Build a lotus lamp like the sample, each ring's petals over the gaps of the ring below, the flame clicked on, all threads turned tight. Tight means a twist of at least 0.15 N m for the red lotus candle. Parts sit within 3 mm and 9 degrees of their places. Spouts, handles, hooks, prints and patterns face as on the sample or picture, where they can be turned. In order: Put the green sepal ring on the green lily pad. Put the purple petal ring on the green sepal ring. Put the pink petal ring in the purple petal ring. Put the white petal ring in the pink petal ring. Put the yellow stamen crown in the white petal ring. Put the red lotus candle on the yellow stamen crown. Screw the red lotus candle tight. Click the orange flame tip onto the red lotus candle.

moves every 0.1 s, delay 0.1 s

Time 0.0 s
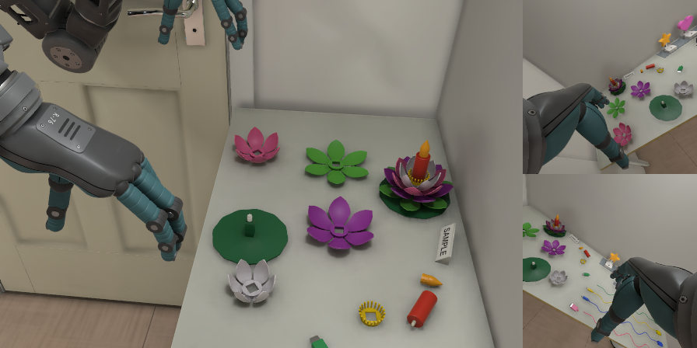C539 R465589337500600501599500489096t515488623i521606624m504606625r487607622e387581277 L476590440501600500401501512096t515512623i521394624m504394625r487393622e412612484

hold
R500502500 L500502500
R500508500e500508500 L500508500e500508500
R500516500e500517500 L500516500e501517500
R500524500e500524500 L500524500e500524500
R500528500e498524500 L500528500e496525501
R500528500e497524500 L500528500e495524502
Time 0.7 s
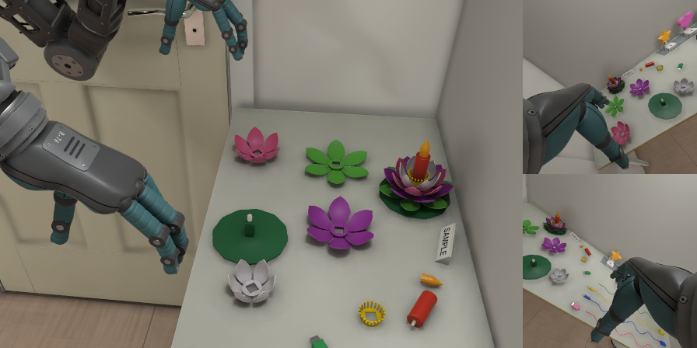C539 R465597337500600501599500489096t515488623i521606624m504606625r487607622e386589277 L476598440501600500401501512096t515512623i521394624m504394625r487393622e411620484

R499524500e498522500 L499524500e498522501
R500521500e500521500 L500521500e500521500
R500520500e501521500 L500520500e501521499
R500520500e501521500 L500520500e501521499
R500520500e501521500 L500521500e501521500
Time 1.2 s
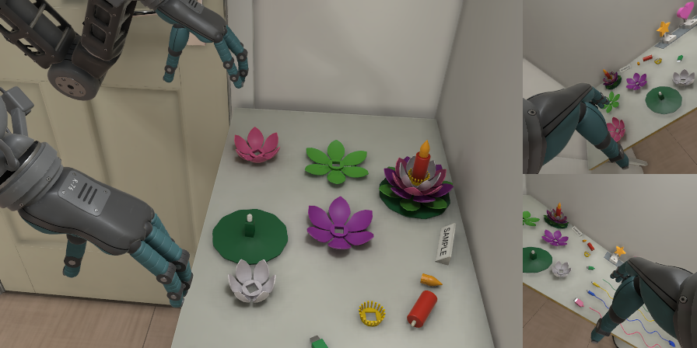C539 R465609337500600501599500489096t515488623i521606624m504606625r487607622e386600276 L476610440500600500401501512096t515512623i521394624m504394625r487393622e410631485

R500520500e501521500 L500521500e501521500
R500517500e503521500 L500517500e504520499
R500510500e503515501 L500510500e506514498
hold
hold
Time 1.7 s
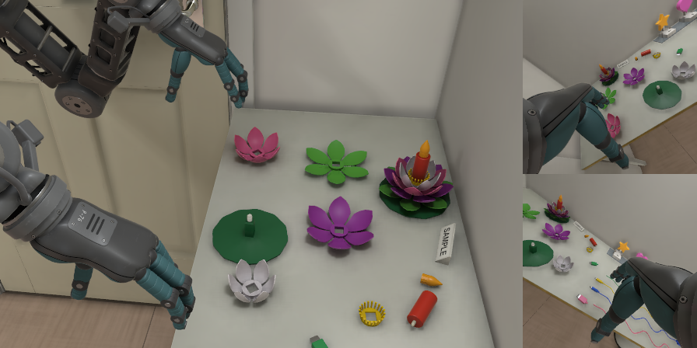C539 R465616337500600501599500489096t515488623i521606624m504606625r487607622e387608277 L476617440501600500401501512096t515512623i521394624m504394625r487393622e412639484

R500501500
hold
hold
hold
Ri499500500m500491500r500498500
Ri497500500m500470494r500475500
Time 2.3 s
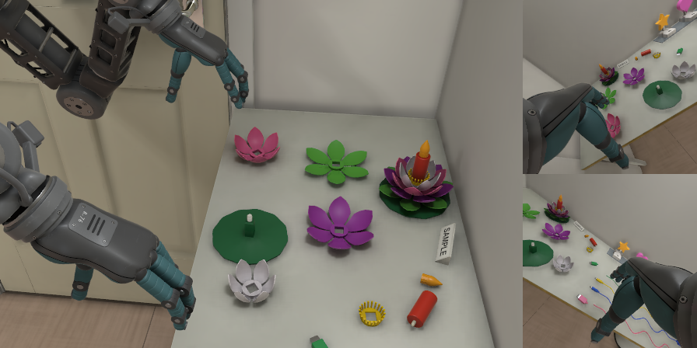C539 R465616337500600501599500489096t515488623i521606624m504604625r487606622e387608277 L476617440501600500401501512096t515512623i521394624m504394625r487393622e412639484

Ri495500500m501448474r501445484
Ri495500500m502450454r502441458
Rm502471458r503463446
Rr501490465
Rr501499485
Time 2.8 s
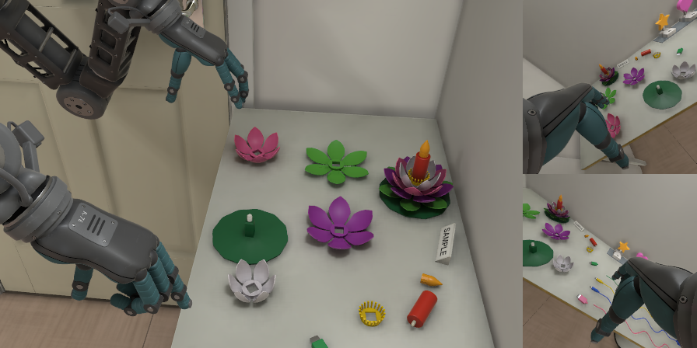C539 R465616337500600501599500489072t515488623i515605624m506544579r490540574e387608277 L476617440501600500401501512096t515512623i521394624m504394625r487393622e412639484

Rm500500498r500500496
Rm500500499
hold
Li499500500m500507500r500502500
Li497500500m500533494r500520501
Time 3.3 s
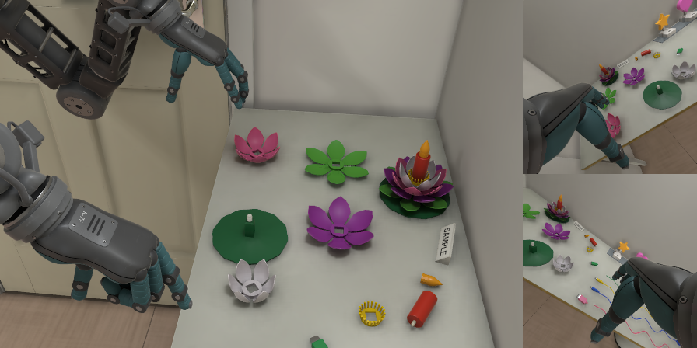C539 R465616337500600501599500489072t515488623i515605624m506544575r490540566e387608277 L476617440501600500401501512096t515512623i521394624m504395625r487394622e412639484

Li495500500m501555473r501551487
Li495500500m502550457r502562457
Lm502527461r502541448
Lr502514463
Lm500503492r501501484
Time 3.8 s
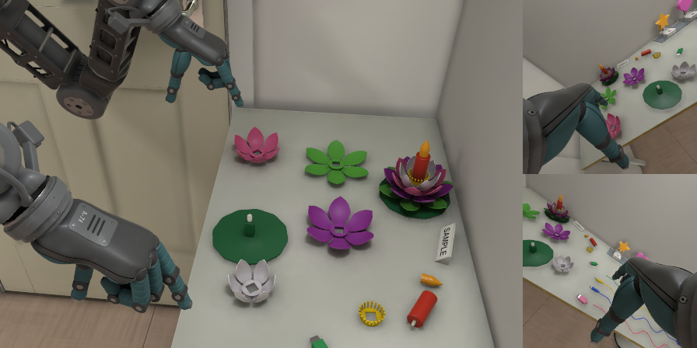C539 R465616337500600501599500489072t515488623i515605624m506544575r490540566e387608277 L476617440501600500401501512072t515512623i515395624m506456580r490460572e412639484

Lm500500495r500500494
hold
hold
Lm500500499
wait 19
Rt500502501i500498501 L501500500t500499501i500502501
L506503501t500488501i500517499
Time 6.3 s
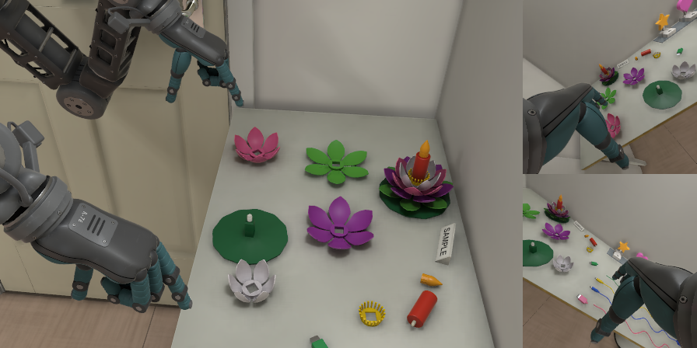C539 R465616337500600501599500489071t515488623i515605624m506544575r490540566e387608277 L476617440501600500401501512072t515512623i515395624m506456574r490460566e412639484

L513507501
L526513502t500487501i500513495
L537518503499500500500i501513483
L546522505t500496497i501511485
L549525505t500494493i501509490
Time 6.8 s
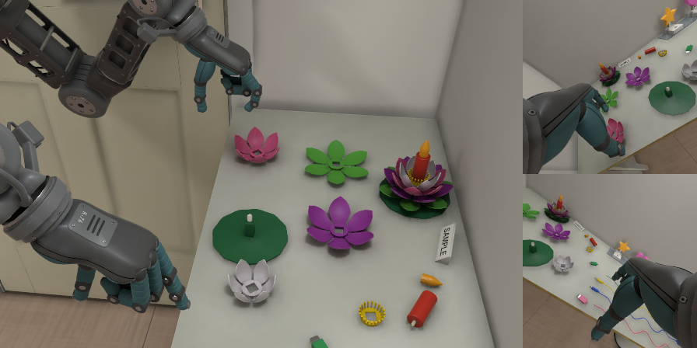C539 R465616337500600501599500489069t515490624i515603624m506544575r490540566e387608277 L493625442500600499401500512041t515496624i516423608m506456574r490460566e413638484

L551525505499499500500t500489485i500502498
L551526504t500489484i500503499
L551525504t501490489i500501500
L551526504499500499500t500499502i501505499
L550525504t500489501i502513496m500500497r500499498
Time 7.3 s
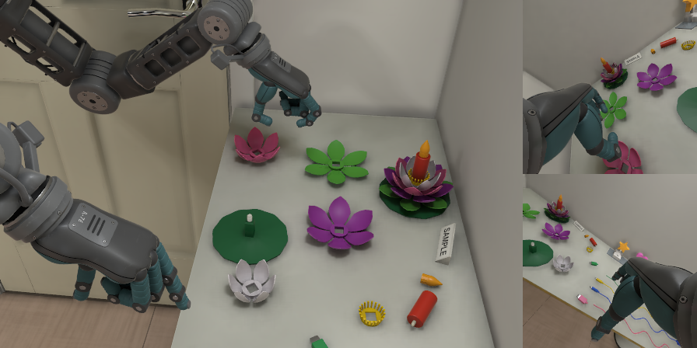C539 R465616337500600500599500489069t515490624i515603624m506544575r490540566e387608277 L516637444499600498401499511026t516482609i517427607m506456574r490460566e421634482

L548524504499500499500t500497497i500503499m500500499r500500499
L541521503t501488492i501507497m500500498r500500498
L532519502499500499500t500506497i499492502m500500502r500500501
L519516501t500504500i499493502
L510513501
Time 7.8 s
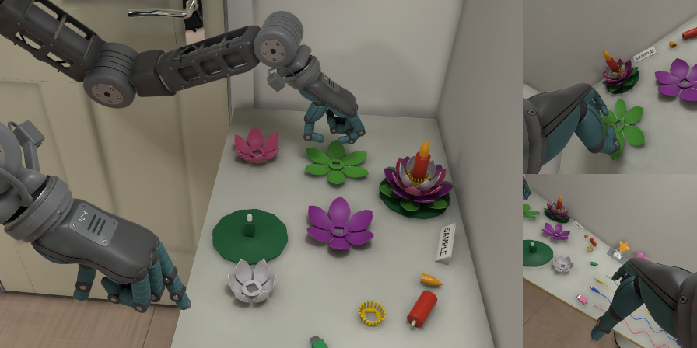C539 R465616337500600500599500489069t515490624i515603624m506544575r490540566e387608277 L534648445499600497401500511022t516479606i517428607m506456574r490459566e429628478

L504509500
L501506500
L500504500
L500503500
hold
